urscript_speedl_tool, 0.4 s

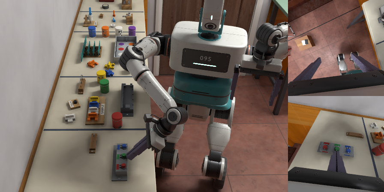R -35 967 882, -64 77 -2, -4 0 100, 2. L 406 744 963, 0 100 0, -97 0 24, 128. Base. Camera 1008, 1 61 79, 100 -2 0

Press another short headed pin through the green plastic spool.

speedl(in_tool([-0.007, 0.002, -0.005, 0.00, 0.00, 0.00]), a=5) # right
rq_move(255) # right
speedl(in_tool([0.000, 0.000, 0.000, 0.00, 0.00, 0.00]), a=5) # left
rq_move(0) # left
set_base([0.000, 0.000, 0.000])
